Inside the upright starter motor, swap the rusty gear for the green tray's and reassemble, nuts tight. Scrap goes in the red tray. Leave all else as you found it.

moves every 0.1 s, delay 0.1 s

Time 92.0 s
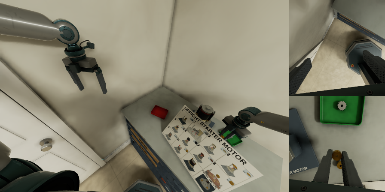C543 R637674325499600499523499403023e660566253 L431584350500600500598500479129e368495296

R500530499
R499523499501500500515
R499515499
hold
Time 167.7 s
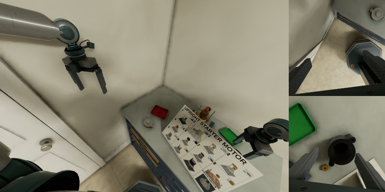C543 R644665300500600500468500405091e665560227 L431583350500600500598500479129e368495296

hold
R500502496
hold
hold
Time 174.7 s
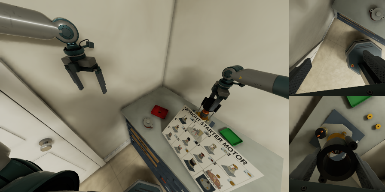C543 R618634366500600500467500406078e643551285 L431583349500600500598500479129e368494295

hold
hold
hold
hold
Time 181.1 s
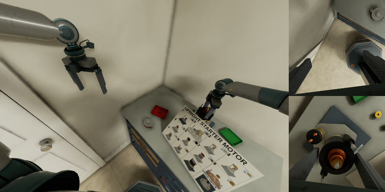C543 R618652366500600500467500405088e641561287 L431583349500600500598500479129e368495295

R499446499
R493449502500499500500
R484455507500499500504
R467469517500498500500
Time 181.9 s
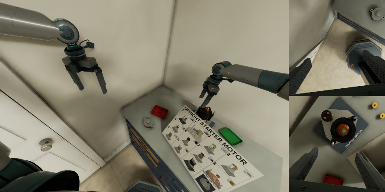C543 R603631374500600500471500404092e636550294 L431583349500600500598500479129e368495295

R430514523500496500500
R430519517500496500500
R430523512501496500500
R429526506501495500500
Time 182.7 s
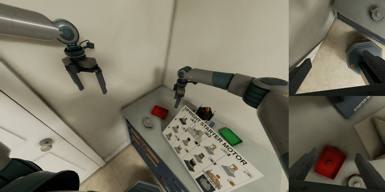C543 R560644383501600499480499402092e609558314 L431584349500600500598500479129e368495295

R434532483501496501500e462518516
R437535479500496501500
R439537476500496500500
R442539472500495500500
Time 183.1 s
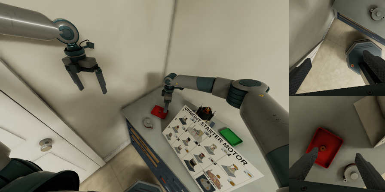C543 R540654378500600500484500401092e598563319 L431583349500600500598500479129e368494295

R443540469500495501500
R446540466500495501500
R448539465500496501500
R457533469501497500500
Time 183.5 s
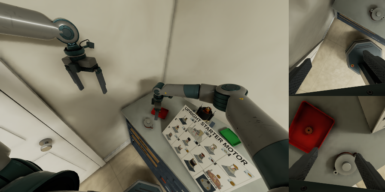C543 R522667369500600499489499401092e588570321 L431583349500600500598500479129e369494295

R466525475501497500500
R479515484
R490507491
hold
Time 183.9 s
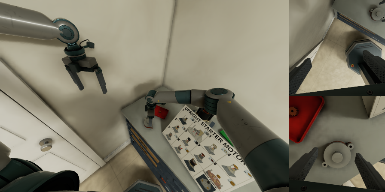C543 R512675362500600500492500400092e581576322 L431583349500600500598500479129e369494295

hold
hold
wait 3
R502499499
hold
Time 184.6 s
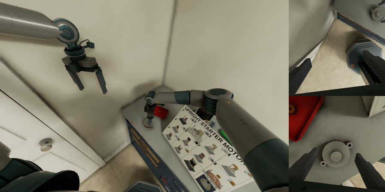C543 R511675362500600500492500400092e580577322 L431583349500600500598500479129e369494295

hold
hold
R501499499
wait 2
R495507499
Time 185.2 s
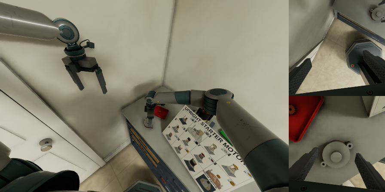C543 R511675362500600500492500400092e580577322 L431583349500600500598500479129e369494295

R491515500
R490523500
R494526500
R497525499
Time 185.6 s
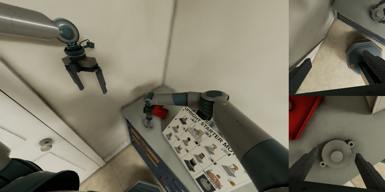C543 R509680362500600500492500400092e577579322 L431583349500600500598500479129e369494295

R499522498
R501514499
hold
hold
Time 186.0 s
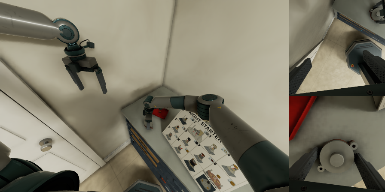C543 R508687362500600500492500400092e575584321 L431583349500600500598500479129e369494295

hold
R500500499500500500460
R501499499500500500460
R501499499500500500460
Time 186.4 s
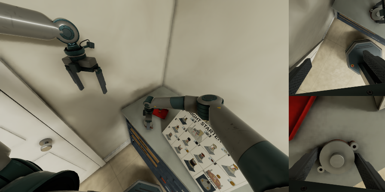C543 R508687362500600500492500400077e575585321 L431583349500600500598500479129e369494295

R501499499500500500490
R501499499500500500490
R501499499500500500490
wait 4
R500488498
R501478499
R501467499
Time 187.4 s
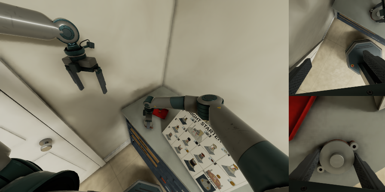C543 R508686362500600500492500400077e575585321 L431583349500600500598500479129e369494295

R504462500
R512461506
R523462513
R536464521
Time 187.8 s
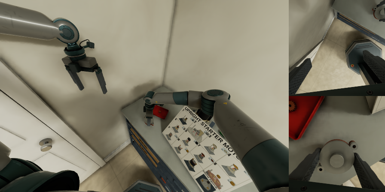C543 R510675363500600500492500400077e578578322 L431583349500600500598500479129e369494295

R545465526
R551465528
R555465527
R556464525
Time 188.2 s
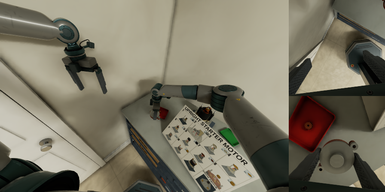C543 R523665371500600500492500400077e586571321 L431583349500600500598500479129e369494295

R556463522
R557464520
R559464518
R560465516
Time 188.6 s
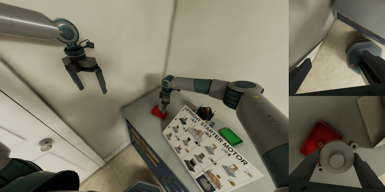C543 R540654379500600500492500400077e596565319 L431583349500600500598500479129e368494295

R561466513
R563468509
R564469505e532482484
R565469500e532482484
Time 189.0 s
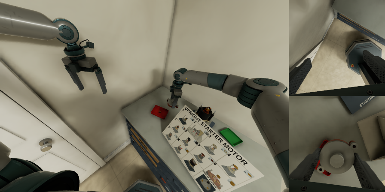C543 R559645383500600500492500400077e606559315 L431583349500600500598500479129e368494294

R564470496e533483481
R564470493e534484478
R564472490
R565476486
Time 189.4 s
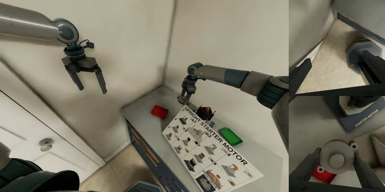C543 R579636382500600500492500400077e617553309 L431583349500600500598500479129e368494295

R566482482
R565489477
R565495472
R564498469
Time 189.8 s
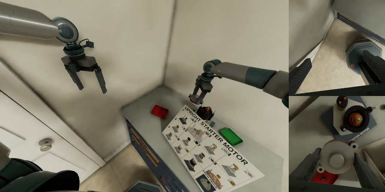C543 R599630378500600500492500400077e629550300 L431583349500600500598500479129e368494294

R561499468
R552499471
R542499476e521500475
R526499484e511498487
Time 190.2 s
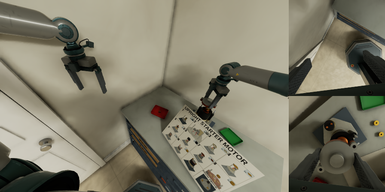C543 R617630369500600500492500400077e640550289 L431582349500600500598500479129e368494295

hold
hold
R501498498
hold
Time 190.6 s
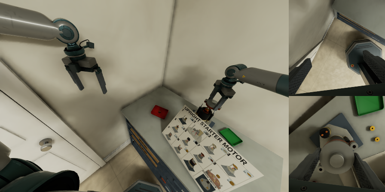C543 R621631366500600500492500400077e644550284 L431583349500600500598500479129e368495295

hold
hold
hold
hold
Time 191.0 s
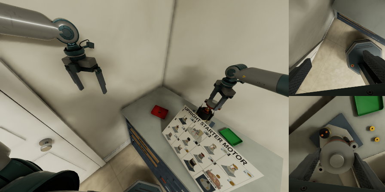C543 R622631366500600500492500400077e644550284 L431583349500600500598500479129e368495295

R499498499
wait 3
R494501498
R489504498
R488509499
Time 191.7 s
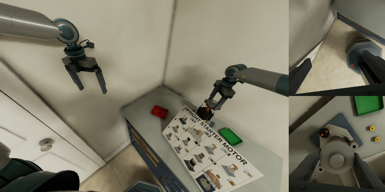C543 R621631366500600500492500400077e644550284 L431583349500600500598500479129e368495295

R492512499
R496514499
R499514499
R500514498
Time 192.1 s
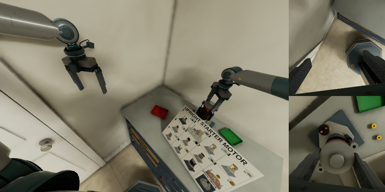C543 R619635366500600500492500400077e643552285 L431583349500600500598500479129e368495295

R500513498
R499512498
R499510499
hold
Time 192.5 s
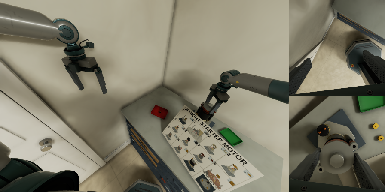C543 R618640366500600500492500400077e643554286 L431583349500600500598500479129e368495295

R500502499
hold
hold
hold
R500502498
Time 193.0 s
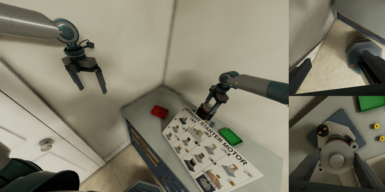C543 R618642366500600500492500400077e643555286 L431583349500600500598500479129e368495295

R500505498
R500508499
R500508499
hold
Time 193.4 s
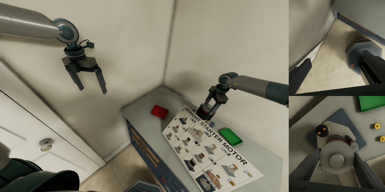C543 R619643366500600500492500400077e643556286 L431583349500600500598500479129e368495295

R499502499
hold
hold
hold
R500502499
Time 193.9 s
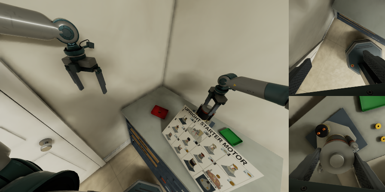C543 R618645366500600500492500400077e642557286 L431583349500600500598500479129e368495295

R500504499
R500505498
hold
hold
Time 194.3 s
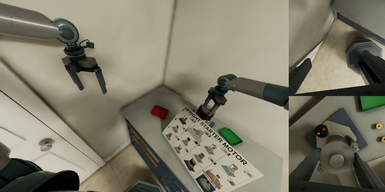C543 R618646366500600500492500400078e642558286 L431583349500600500598500479129e368495295

R500501498500500500511
hold
hold
hold
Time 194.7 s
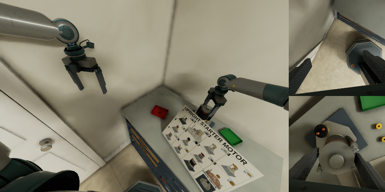C543 R619647366500600500492500400089e642558286 L431583349500600500598500479129e368495295

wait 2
R500486499
R500473499
R500459499
R501454496500499500482
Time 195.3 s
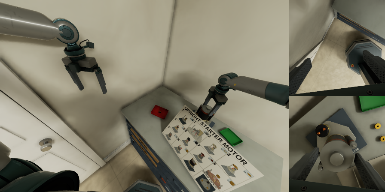C543 R618642366500600500492500400089e643557286 L431583349500600500598500479129e368495295

R506460485500494500500
R512471472500488500477e516485478
R518484459500482500500e524489464
R522494450500478501489
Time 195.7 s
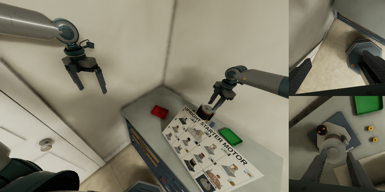C543 R621631361500600500499500400049e646551282 L431583349500600500598500479129e368495295

R524499445500476501500
R524503444499475500500
R522506448499476500500
R520512452499477500500
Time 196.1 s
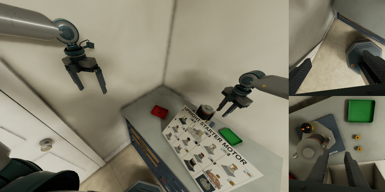C543 R628631346500600501525501403038e654550267 L431583349500600500598500479129e368495295

R517523459499478500500
R514535465500478500500
R511544474500477500500
R508550480500476500500
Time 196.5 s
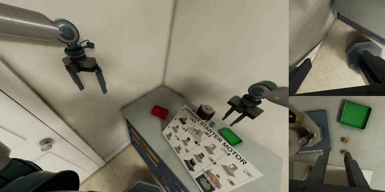C543 R633638333500600500547500412038e660553255 L431583350500600500598500479129e368495295

R505553486500475500500e500518499
R504556488500475500500e498519504
R504558489500474500500e497520506
R504559489500474500500e497520505
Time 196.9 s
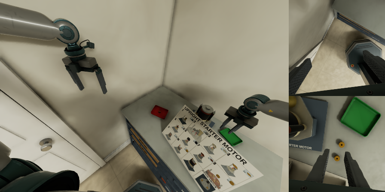C543 R635655329500600500569500427038e661558252 L431583350500600500598500479129e368495295

R504559489500475500500
R504557489500476500500
R503549491501479500500
R502538492501483500500
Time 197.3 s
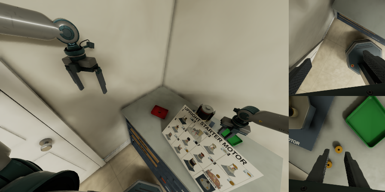C543 R636674326500600499586500449038e660565254 L431583350500600500598500479129e368495295

R501523494
hold
hold
hold
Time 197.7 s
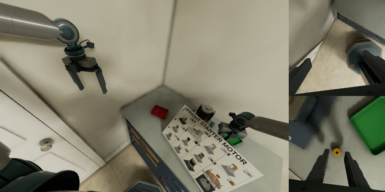C543 R637681324500600500591500459038e659569255 L431583350500600500598500479129e368495295

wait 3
R499499500
hold
hold
R499505500
R500510500
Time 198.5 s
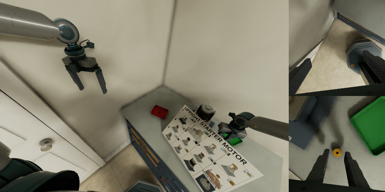C543 R637682325500600500591500459038e659569255 L431583350500600500598500479129e368495295

R500515500
R500515500
R500511500
R500506499
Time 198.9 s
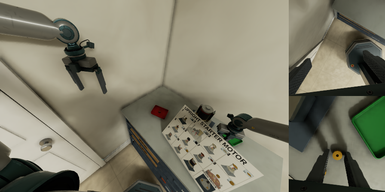C543 R637686325500600500591500459038e658571256 L431583350500600500598500479129e368495295

hold
hold
hold
R500499499500500500462
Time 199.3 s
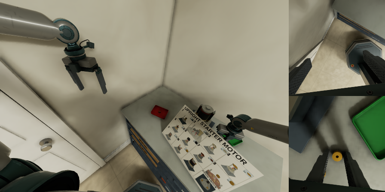C543 R637687325500600500591500459038e658572257 L431583350500600500598500479129e368495295

hold
hold
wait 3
R499487499
R499475499
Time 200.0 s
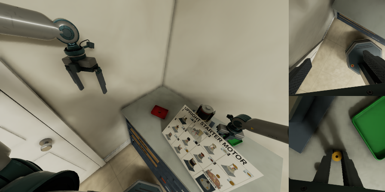C543 R637687325500600500591500459023e658572257 L431583350500600500598500479129e368495295

R499461500
R499454499
R499449501500499500500e505477494
R498446504500497500500
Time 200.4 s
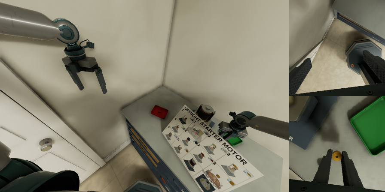C543 R637678325500600500591500459023e659568254 L431583350500600500598500479129e368495295

R497441508500495500500
R495436512499494500500
R495433514499493500500
R494431516500492500500
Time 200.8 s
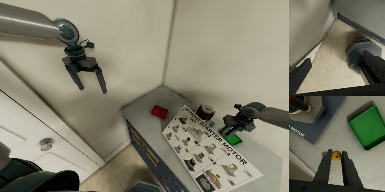C543 R636661327500600500593500463023e661561252 L431583350500600500598500479129e368495295

R493432519500491500500
R492435524500492500500e493476520
R489448535500492500500e488478532
R485462547500492500500
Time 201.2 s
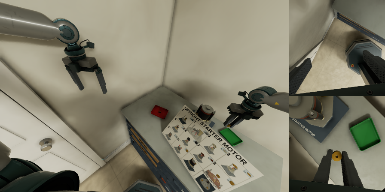C543 R634640333500600500596501471023e660554254 L431583350500600500598500479129e368495295

R481479557500491500500
R480491561500492499500
R482498554500493499500
R486501543501495499500
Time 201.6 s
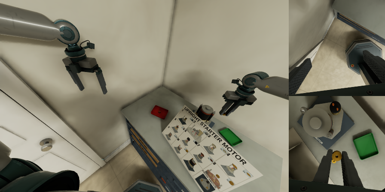C543 R630632349499600499598501479023e654550268 L431584350500600500598500479129e368495296

R491501526
R495500512501498500500
hold
hold
